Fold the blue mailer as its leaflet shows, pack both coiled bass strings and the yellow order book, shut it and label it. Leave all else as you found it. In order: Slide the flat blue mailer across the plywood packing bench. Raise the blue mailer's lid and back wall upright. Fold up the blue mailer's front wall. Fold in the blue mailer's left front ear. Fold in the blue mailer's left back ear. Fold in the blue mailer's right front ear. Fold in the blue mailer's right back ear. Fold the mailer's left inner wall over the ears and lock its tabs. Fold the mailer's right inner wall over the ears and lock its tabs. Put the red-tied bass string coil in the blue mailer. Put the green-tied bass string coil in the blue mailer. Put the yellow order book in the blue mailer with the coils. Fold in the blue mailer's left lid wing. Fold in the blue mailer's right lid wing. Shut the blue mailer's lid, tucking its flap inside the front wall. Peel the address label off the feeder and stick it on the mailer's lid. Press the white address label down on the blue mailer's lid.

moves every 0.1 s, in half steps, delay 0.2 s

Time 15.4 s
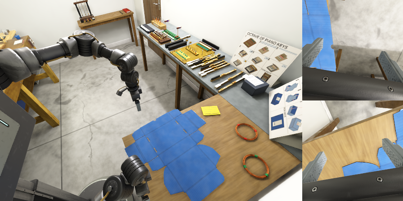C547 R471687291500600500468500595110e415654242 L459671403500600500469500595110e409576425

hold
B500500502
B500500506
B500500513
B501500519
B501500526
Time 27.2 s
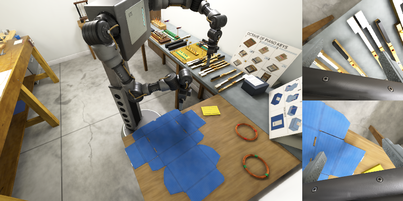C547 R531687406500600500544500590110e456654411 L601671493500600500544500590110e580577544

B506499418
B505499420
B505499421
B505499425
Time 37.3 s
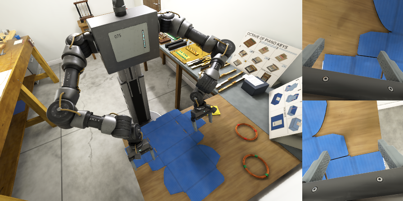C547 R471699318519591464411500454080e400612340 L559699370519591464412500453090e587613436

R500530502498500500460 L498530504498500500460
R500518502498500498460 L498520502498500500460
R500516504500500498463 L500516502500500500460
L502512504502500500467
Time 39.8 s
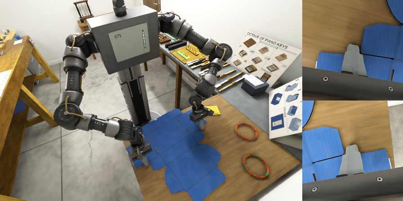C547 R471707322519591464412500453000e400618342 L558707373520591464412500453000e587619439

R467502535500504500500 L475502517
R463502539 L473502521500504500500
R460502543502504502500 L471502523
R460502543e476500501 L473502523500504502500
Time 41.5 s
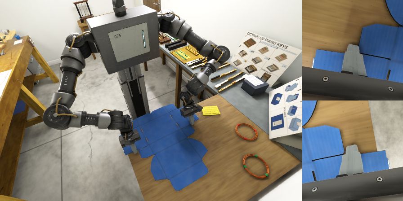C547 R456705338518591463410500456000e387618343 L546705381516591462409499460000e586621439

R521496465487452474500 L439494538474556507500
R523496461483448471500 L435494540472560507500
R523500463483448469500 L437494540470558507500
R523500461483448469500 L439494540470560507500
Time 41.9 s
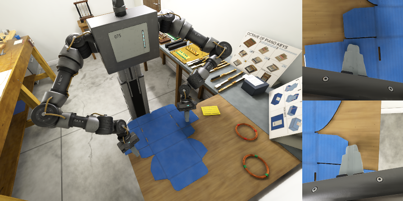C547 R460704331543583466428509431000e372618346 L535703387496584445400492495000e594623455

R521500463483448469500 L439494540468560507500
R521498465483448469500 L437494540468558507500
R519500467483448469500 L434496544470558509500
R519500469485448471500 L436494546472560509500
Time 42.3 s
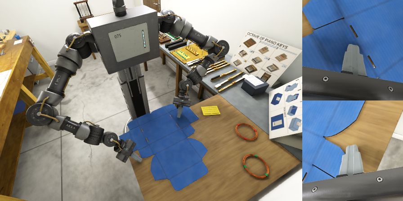C547 R465704324570568478460511409000e366619349 L522702396468570437408491537000e596627470

R519502469485448471500 L440498544472556507500e500504510
R519500469485448471500 L446500542474550505500
R515502477487456476500 L463508529484536505500
R511500482491466482500 L479514515492520504500
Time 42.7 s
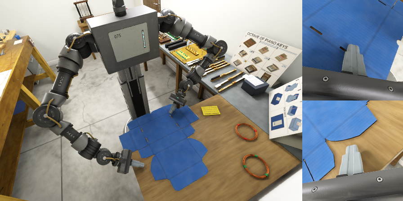C547 R469705317586551501498505400000e374624348 L509702405440556442430499571000e596628474

R506500492494480490500 L492518506
L498520502
L500520502
L498518502
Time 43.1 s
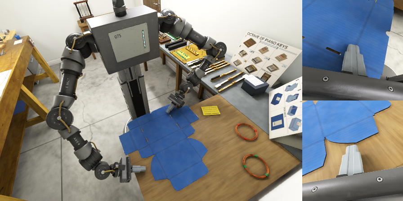C547 R470705314589544513515499401000e382627348 L507705407435553446436500577000e594630473

L500514500
hold
hold
R500500500
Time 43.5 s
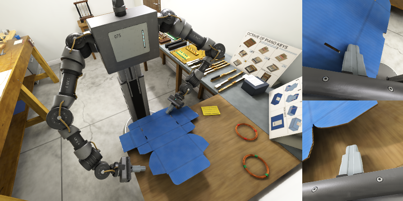C547 R470705315589544513515500401000e382627348 L506707407434553446437500577000e593632473

R502500500
R516500503
R536502505
R558502506
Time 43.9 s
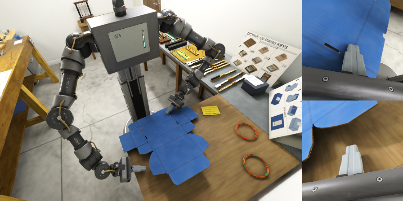C547 R471705315589544513515500401000e383627348 L506707407434552446437500577000e593632473

R570502506 L504504500
R566502508
R548502508
R524500503
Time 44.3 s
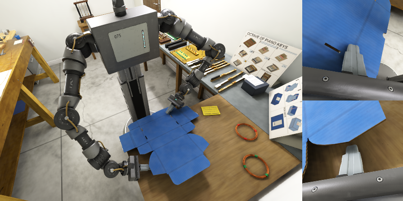C547 R484705317589544513515500401000e392629348 L507707407434552446437500577000e593632473

R508500500
hold
R500500500
L502502498502500498540
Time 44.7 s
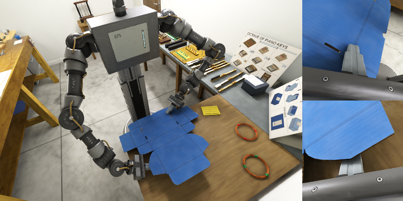C547 R487705317589544513515500401000e394630348 L506707407434552446437500577000e593632473

L502494498502500498540
L502486496500500500540
L506480488498498502540
L513480476496500504539
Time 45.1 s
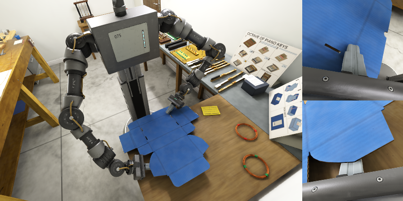C547 R487705317589544513515500401000e394630348 L507706407434553446437500578013e594631473

L524488455494500508500
L530496439492500512500
L528504441492500512500
L521510459494500508500
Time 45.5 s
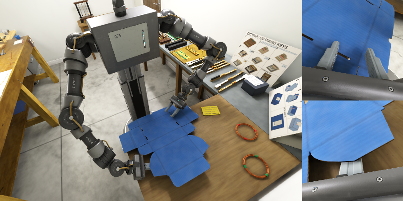C547 R487705317589544513515500401000e394630348 L511703398432547444437500577052e594630470

L511518478496500504500
R502498502 L504524494
R510488508502490498500 L500528502
R518474515502480494500 L500534504
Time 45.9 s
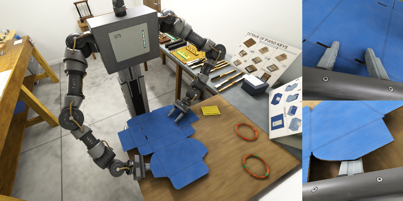C547 R487705317589544513515500401000e394630348 L514705392429541442437500578052e592632468

R523456521502470492500
R523442529502462494500
R511432532502462496500 L504532508
R497432536500470498500
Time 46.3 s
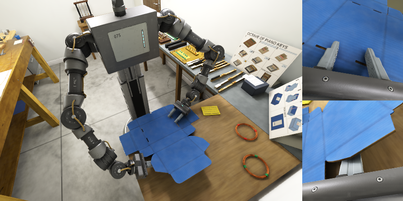C547 R490697322586540531534500406000e400626346 L513705392428539442437500578052e591633468

R485434541500478500500
R480438545500484500500
R478446547
R476456553
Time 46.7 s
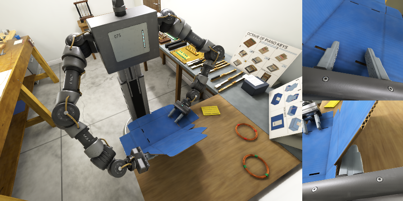C547 R488683330580539545549499413000e394614341 L513705392428538442437500578052e591634468

R474464557502498500500
R472470563e446466498
R472480565e448470502 L504532508
R472488567
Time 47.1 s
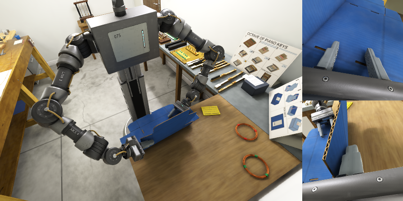C547 R482675342580539546551499414000e382606340 L513705392428538442437500578052e591634468

R470496567
R470506567
R470516567
R472524565
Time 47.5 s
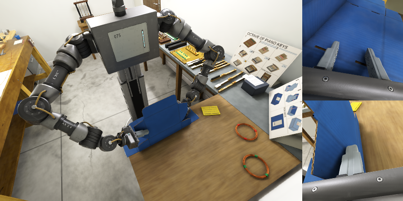C547 R475674356580539546550499414000e372603341 L513705392428538442437500578052e591634468

R474532561
R474538555
R480534543
R487528530
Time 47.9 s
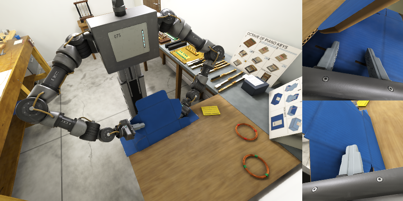C547 R469680369580539546551499414000e367608344 L513705392428538442437500578052e591634468

R496516514
R500506502
R508492488
R515480473
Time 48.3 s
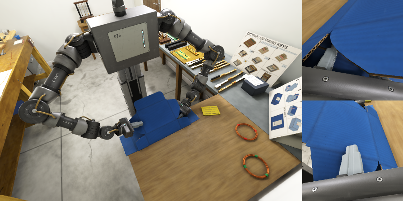C547 R467683373580539546551499414000e366610345 L513705392428538442437500578052e591634468

R528466445e519472485
R539460421e529466481 Le498500492
R545464408e537472481
R545476402e545484484
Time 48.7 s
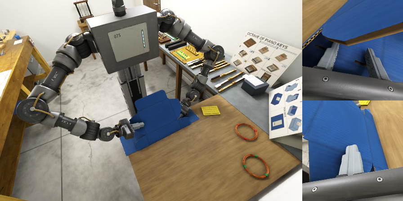C547 R472677364580539547551499414000e369606343 L513705392428538442437500578052e591634468

R540494399
R526506399
R491516404
R457520410
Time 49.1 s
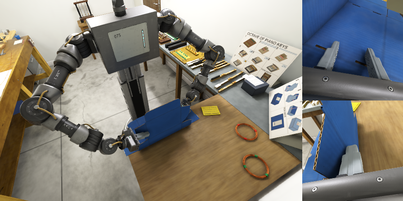C547 R479674344579539547551500414000e379604340 L513705392428538442437500578052e591633468

R437522416
R437522424
R452518442
R469512461
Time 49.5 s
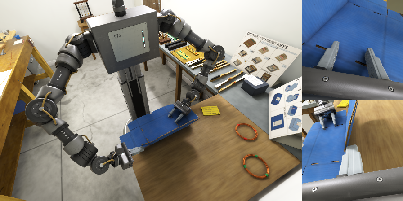C547 R468678327579539547551500414000e380607340 L513705392428538442437500578052e591633468

R489506480
hold
hold
R502502496
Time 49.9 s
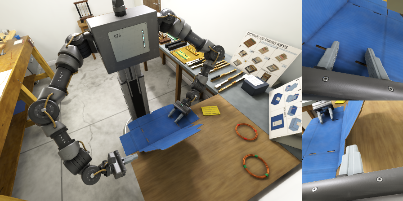C547 R463680322579539547551499414000e380609341 L513705392428538442437500578052e591633468

hold
R502504498500502502524 L504532508506498492460
R498506510498504508500 L504532508506498492460
R491510526493504516500 L504532508506500492460
R484518549487508528500 L504532508508500492466
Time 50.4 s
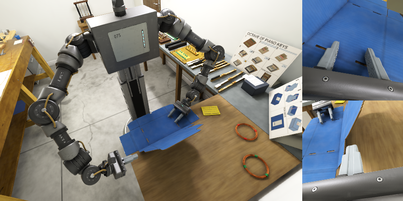C547 R463680322579540546550500413009e379607341 L513705392429538441436500577041e591634468

R483526571481512537500e452438498 L504530508
R505532582481508537500e476456499 L506516506
R531536583483504533500e520478491 L504500510508498492500
R553538580487500530500e553492486 L489480522510488494500
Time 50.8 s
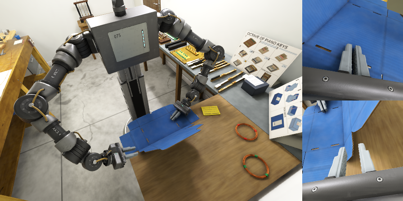C547 R460684334572560536544500410024e371597340 L513705392429538441436500577000e591633468

R559536576489500528500e573500485 L471466541510478500500
R559532578489500526500e585504487 L454476566514468502500
R559532580487500524500e598506489 L441494582516462505500
R559534580487500524500 L437504586516458505500
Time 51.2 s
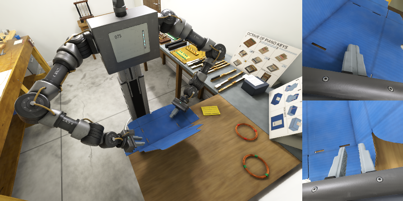C547 R471691351558576529544501410024e385596337 L510701398436544437429496570000e593633475

R559534576489500524500 L437510584516458507500
R554532568489500522500 L443516574516462505500e432574564
R544530558491500518500 L446526562514468504500e424570553
R529528539494500512500 L451540536508480502500e431560530
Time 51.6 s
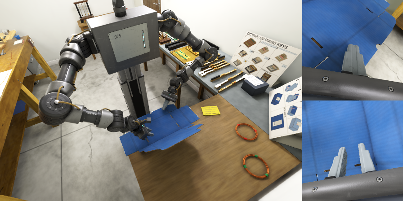C547 R483698367544587522543501410024e408599337 L497702415454550426412486545000e582648490

R513530518 L462552509502490500500
R504532506500500502500 L472550493
R502532498 L482538489
R500528500 L492522494
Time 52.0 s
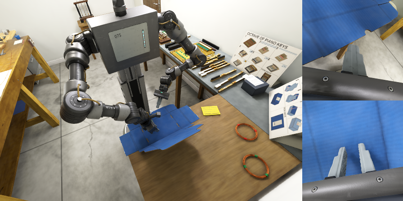C547 R488704374538591518543500410024e418603340 L488710421463553424407483533000e570658493

R500524502e496526506
R498526502e496528506 L500502500
hold
hold
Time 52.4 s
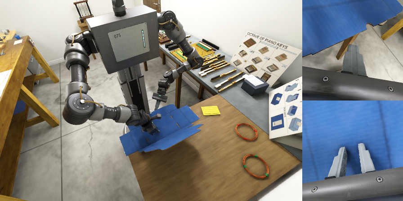C547 R488707374539590518543500410024e417605341 L486714421463553423407483533000e569659492

hold
hold
hold
hold
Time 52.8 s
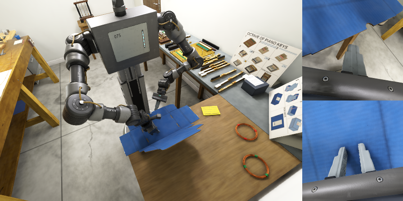C547 R488707374539590518543500410024e417606340 L486714421463553423407483533000e569659492

L504500496
hold
hold
hold
L506502486
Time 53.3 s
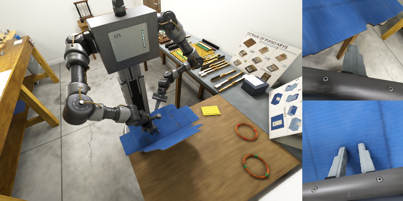C547 R488707374539590518543500410024e417606340 L486714420463553423407483533000e569659492

L513500474
L515494469
L515488471
L511470478
L508454486
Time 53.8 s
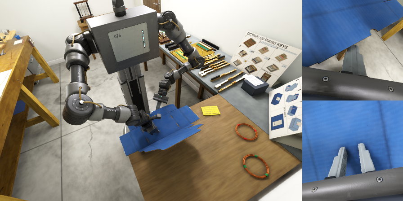C547 R488707374539590518543500410024e417606340 L488713416463553424407483533000e571658489

L506446486500504500500
L509444482502506496500e527476477
L511448474502512492500
L513456468502518488500
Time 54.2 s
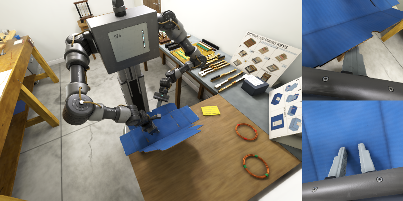C547 R489707374539590518543500410024e417606340 L490705414462553424408483534000e575654487

L517464463502522486500
L518468457501524484500
L522478453501524484500
L524486449501524484500
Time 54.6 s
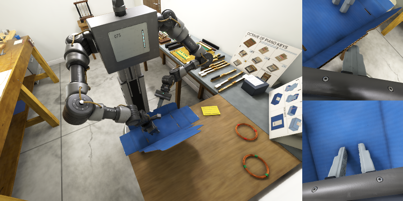C547 R489707374539590518543500410024e417605340 L492696408458559431411491545000e584645476

L526498447502522486500
L526506447504518490500
L524514453504512492500e510458442
L517516465504508496500e503472460
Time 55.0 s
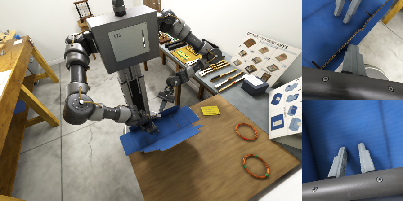C547 R489707374539590518543500410024e417605340 L497694399454564439420499559000e589633462

L513512476502504498500
L506504488
L500498502498496500500
L493492516496492502500
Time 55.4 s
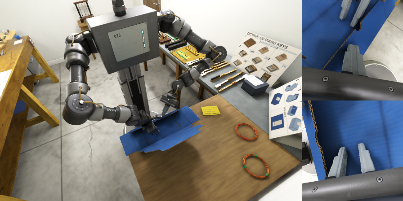C547 R489707374539590518543500410024e417605341 L499696394452567443423500564000e590630456

L485492533496486508500
L476496547496480512500
L474506553495476516500
L476516555497472520500
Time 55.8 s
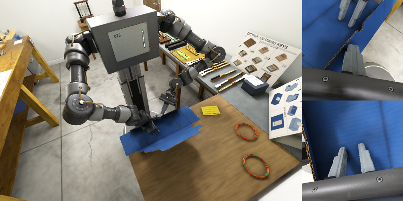C547 R489707374539590518543500410024e417605340 L496694399454564438419499558000e588636465

L488524556497472520500
L500526558497476516500
L524522565500484510500
L546516568500494504500e524476569
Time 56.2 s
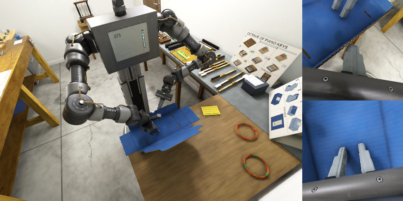C547 R489707374539590518543500410024e417605340 L492697411459557428410489542000e581649484

L562514550500510496500
L569516526500524486500
L572518507503532482500
L570520500503534480500
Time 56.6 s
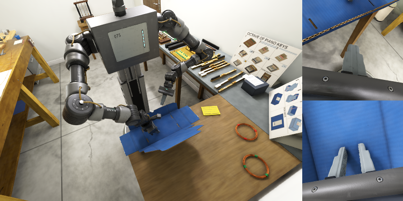C547 R489707374539590518543500410024e417605340 L502700423459556428410489543000e589640493

L560516500505530482500
L542512499502520488500
L522506499502510494500
hold
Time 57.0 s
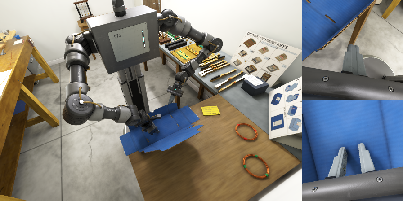C547 R489707374539590518543500410024e417605340 L515703424452563439421499561000e597627491

L502500496
hold
hold
hold
hold
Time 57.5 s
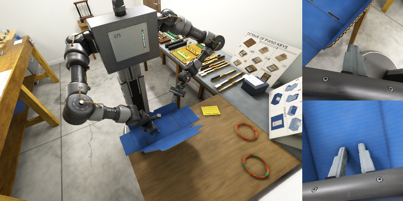C547 R489707374539590518543500410024e417605340 L516704424452564440422500563000e598626491

L500502496
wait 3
L512498488500502500500
L525492477500506500500
L535482459502510500500
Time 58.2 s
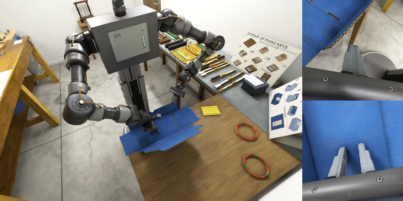C547 R489707374539590518543500410024e417605340 L516704424452564441422500563000e598626491

L538476445502514500500e519458459
L526478433502518498500
L509480424504522496500
L485486423506522496500
